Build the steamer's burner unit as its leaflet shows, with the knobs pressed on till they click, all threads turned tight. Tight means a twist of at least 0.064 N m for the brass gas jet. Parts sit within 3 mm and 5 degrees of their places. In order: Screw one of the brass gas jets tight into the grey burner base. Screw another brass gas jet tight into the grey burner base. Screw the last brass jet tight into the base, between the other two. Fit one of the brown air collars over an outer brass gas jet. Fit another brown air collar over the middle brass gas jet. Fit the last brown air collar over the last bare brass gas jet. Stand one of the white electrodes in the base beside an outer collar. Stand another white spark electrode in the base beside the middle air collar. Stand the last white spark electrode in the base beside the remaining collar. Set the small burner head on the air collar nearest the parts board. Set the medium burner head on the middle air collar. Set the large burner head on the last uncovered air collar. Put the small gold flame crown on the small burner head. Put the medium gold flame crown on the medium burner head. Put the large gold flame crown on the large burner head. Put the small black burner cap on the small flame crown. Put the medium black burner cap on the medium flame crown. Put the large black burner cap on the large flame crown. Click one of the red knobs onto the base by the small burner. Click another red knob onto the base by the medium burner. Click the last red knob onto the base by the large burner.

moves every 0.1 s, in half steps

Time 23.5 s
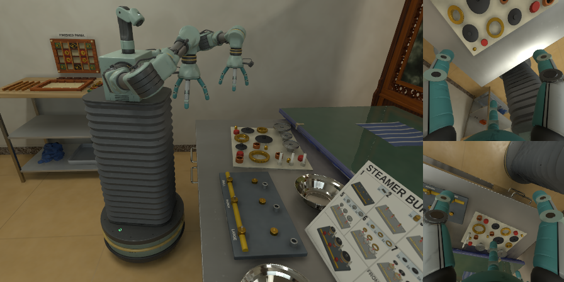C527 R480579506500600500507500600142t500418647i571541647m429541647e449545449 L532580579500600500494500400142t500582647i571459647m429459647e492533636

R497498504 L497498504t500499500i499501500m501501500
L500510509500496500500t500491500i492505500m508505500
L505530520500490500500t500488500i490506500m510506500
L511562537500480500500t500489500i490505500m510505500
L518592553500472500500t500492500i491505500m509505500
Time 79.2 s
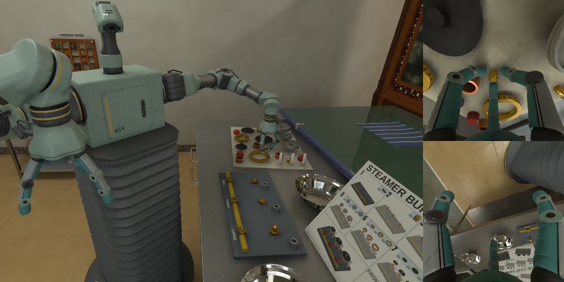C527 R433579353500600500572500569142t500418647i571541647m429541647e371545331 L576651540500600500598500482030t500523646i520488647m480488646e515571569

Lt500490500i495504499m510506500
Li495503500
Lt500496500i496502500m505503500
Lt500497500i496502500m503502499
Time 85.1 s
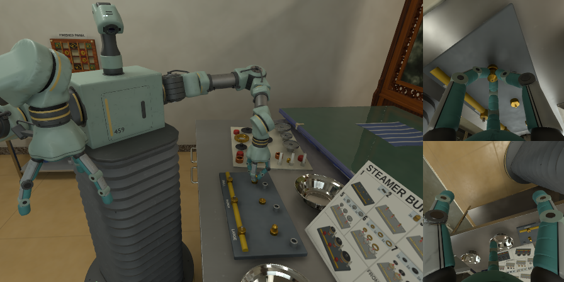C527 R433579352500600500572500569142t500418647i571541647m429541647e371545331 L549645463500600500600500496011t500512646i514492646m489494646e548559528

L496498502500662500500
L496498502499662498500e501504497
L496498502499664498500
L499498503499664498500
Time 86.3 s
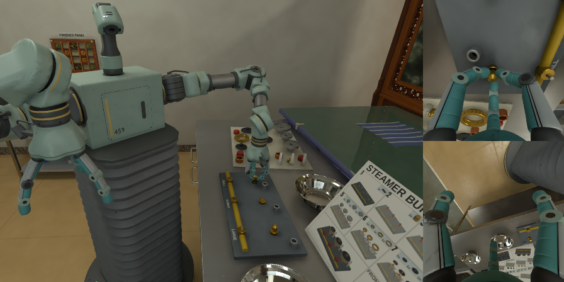C527 R433579353500600500572500569142t500418647i571541647m429541647e371545331 L549645463500600500411500453011t500512646i514492646m489494646e548559529

L503496501500662500500
L502496499500662500500e502506495
L502496499499656498500
L500496500499616498500
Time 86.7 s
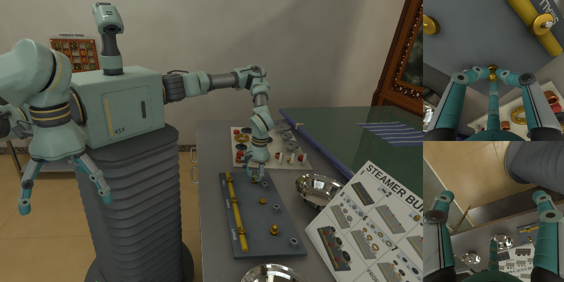C527 R433579353500600500572500569142t500418647i571541647m429541647e371545331 L549645464500600500407500537011t500513646i513493646m489494646e548559529

hold
hold
hold
hold
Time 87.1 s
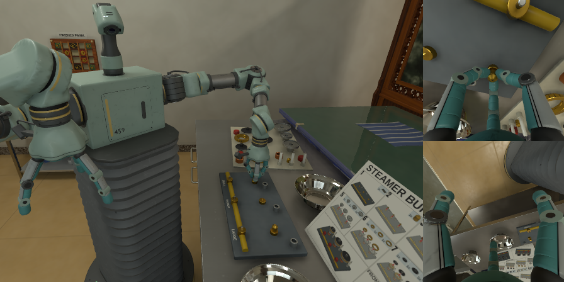C527 R433579352500600500572500569142t500418647i571541647m429541647e371545331 L549645464500600500422500562011t500513646i514493646m489494646e548559529

hold
Lt500490495i487508492m513506493
Lt500496499i495503498m505502498
Lt500501500i501500500m499500500
Lt500502500i502499500m498499500
Lt500503499i503498499m497499499
Lt500503499m498498499
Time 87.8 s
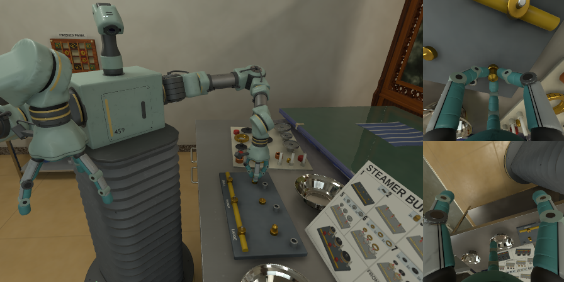C527 R433579352500600500572500569142t500418647i571541647m429541647e371545331 L549645463500600500422500562017t500516646i516491646m486493646e548559529

L498498501i501499500
Lt500502500m497498500
L498498501500494500500t500502501
L498498501500452500500i500500501m498499501
L497498499500406500500m499499501
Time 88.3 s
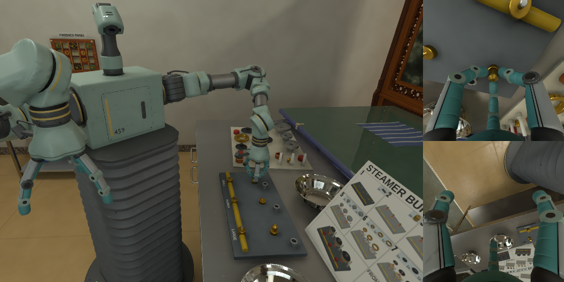C527 R433579352500600500572500569142t500418647i571541647m429541647e371545331 L549645463500600500419500558022t500519646i517491646m483491646e548559529

L496498500500366500500
L496498500500348500500t500501500
L498498501500340500500e501510502
L498496501500338500500
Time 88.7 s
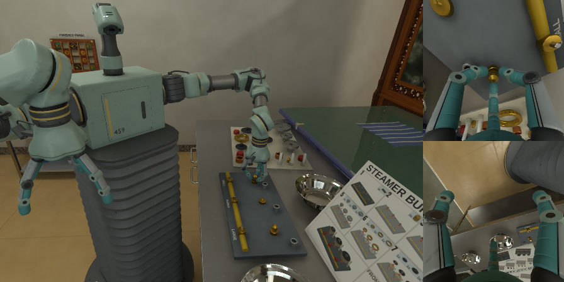C527 R433579352500600500572500569142t500418647i571541647m429541647e371545331 L549645463500600500401500488023t500520646i517490647m483490647e548562529

L500496500498338501500
L498496501498338501500
L498498501500336500500
L498498501500336500500
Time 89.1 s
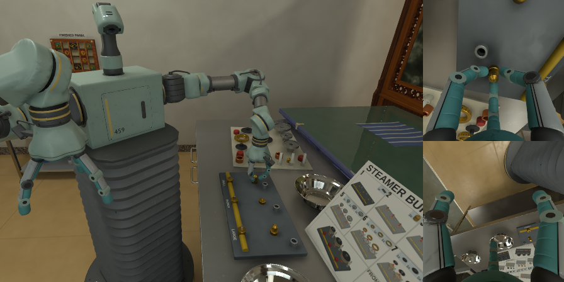C527 R433579352500600500572500569142t500418647i571541647m429541647e371545331 L549645463500600500446500416024t500520646i517490647m483490647e548564530

L498498501500336500500e502508499
L498496501500338500500
L498496501500338500500
L498496501500338500500
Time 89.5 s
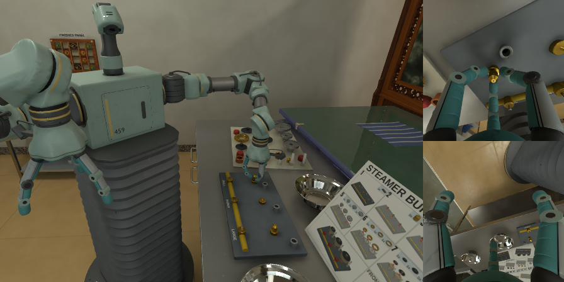C527 R433579352500600500572500569142t500418647i571541647m429541647e371545331 L549645463500600500530500404024t500520646i517490647m483490647e547565531

L498498501500338500500
L498498501500338500500
L498496501500336500500e501508497
L498496501500336500500
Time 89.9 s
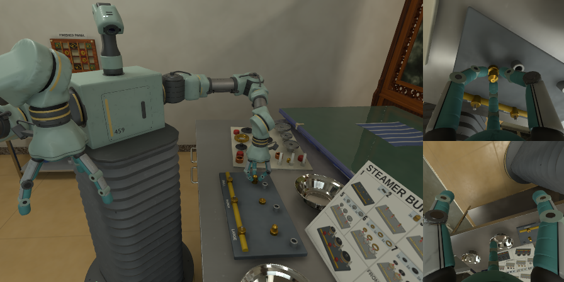C527 R433579352500600500572500569142t500418647i571541647m429541647e371545331 L549645463500600500592500461024t500520646i517490647m483490647e547568531

L498496501500336500500
L498498501500338500500
L498498501500338500500
L498498501500338500500
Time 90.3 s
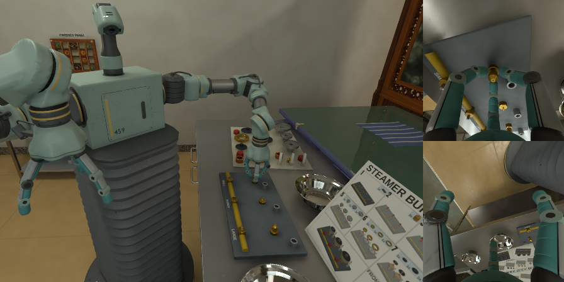C527 R433579352500600500572500569142t500418647i571541647m429541647e371545331 L549645463500600500589500546024t500520646i517490647m483490647e547569532

L498496501500336500500e501506497
L498496501500344500500
L498496501500386500500
L498498501500434500500
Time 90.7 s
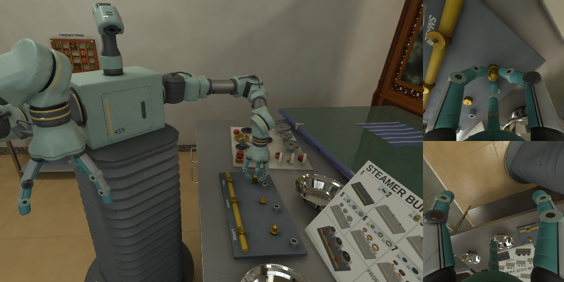C527 R433579352500600500572500569142t500418647i571541647m429541647e371545331 L549645463500600500527500596024t500520646i517490647m483490647e547570532

L498498501500472500500
L498498501
hold
hold
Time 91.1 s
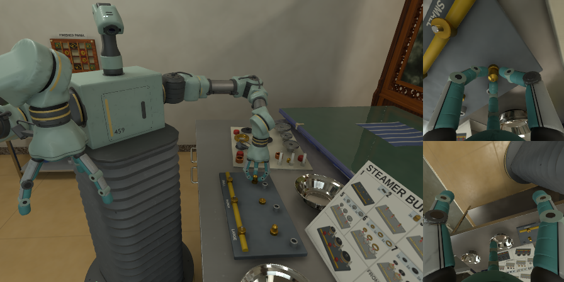C527 R433579352500600500572500569142t500418647i571541647m429541647e371545331 L549645463500600500515500599024t500520646i517490647m483490647e547570532

Lt500496500i496502500m504502500
Li495502500m505503500
Lt500495500i495502500
Lt500495500i496502500m504502500
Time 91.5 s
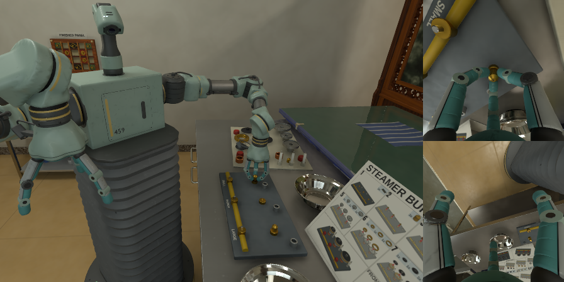C527 R433579352500600500572500569142t500418647i571541647m429541647e371545331 L549645463500600500516500599015t500516647i514492647m487492647e547570532

Lt500498499i496503498m504502498
Lt500495497i491506495m509505495
Lt500491495i486508491m513508492
hold
L499496503500508500500
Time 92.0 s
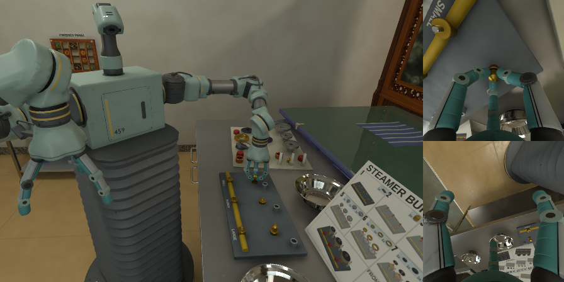C527 R433579352500600500572500569142t500418647i571541647m429541647e371545331 L549645463500600500516500599012t500515646i512493646m488493646e547570532

L499496503500548500500t500491495i487508492
L499496503500594500500t500492496i488507493
L499496503499634498500t500490495i486509492m514508492
L498496501499652498500t500489494i484510490m515509490
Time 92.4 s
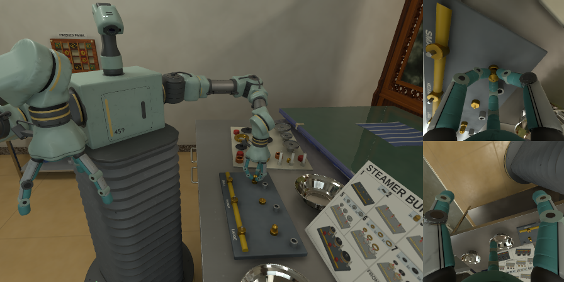C527 R433579352500600500572500569142t500418647i571541647m429541647e371545331 L549645463500600500560500580012t500514646i512492646m488493646e547570532

L498496501499660498500t500488494i483511489m517510489e504486494
L500496500500662500500
L500496500502662499500
L500496500502662499500
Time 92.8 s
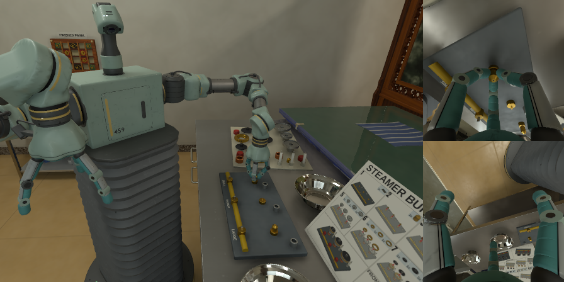C527 R433579352500600500572500569142t500418647i571541647m429541647e371545331 L549645463500600500598500518011t500514645i512492646m489493646e547568531

L500496500499664498500
L500496500499664498500
L500496500499664498500e505484496
L500496500500662500500
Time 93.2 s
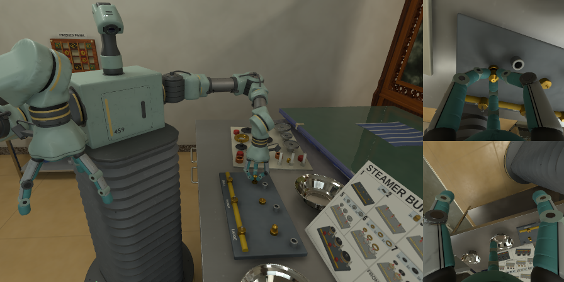C527 R433579352500600500572500569142t500418647i571541647m429541647e371545331 L549645463500600500569500428011t500514645i512492646m488493646e547567531

L500496500500662500500
L500496500500664500500
L500496500500664500500
L500496500499664498500
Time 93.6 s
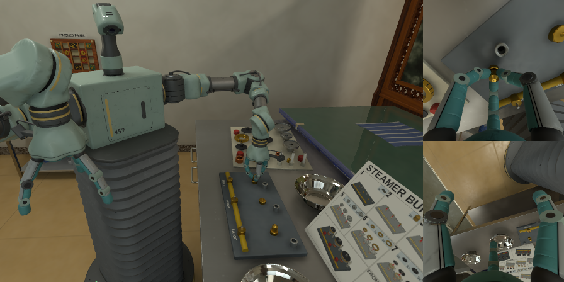C527 R433579352500600500572500569142t500418647i571541647m429541647e371545331 L549645463500600500490500401011t500514645i512493646m488494646e547565530

Re502500499 L500496500499664498500e505484491
L497496499499664498500
L497496499500662500500
L497496499500662500500
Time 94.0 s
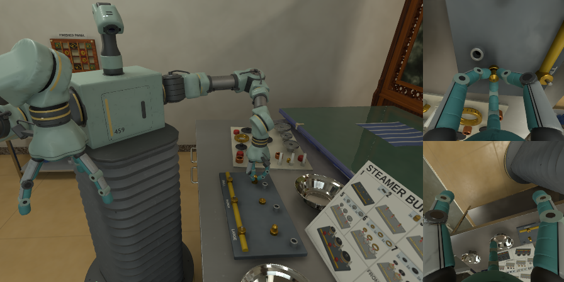C527 R433579353500600500572500569142t500418647i571541647m429541647e371545331 L549645463500600500417500444011t500514646i511493646m488494646e548563530

L498496501500662500500
L498496501500664500500
L498496501500664500500t500487493i484512489m517509489e503482488
L498496501500656500500
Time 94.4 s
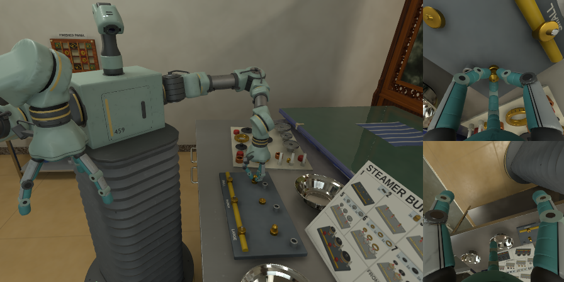C527 R433579352500600500572500569142t500418647i571541647m429541647e371545331 L549645463500600500404500528011t500514646i512493646m489494646e548561529

L498496501500614500500
L498496501500566500500
hold
Lt500492496i489508494m511506494
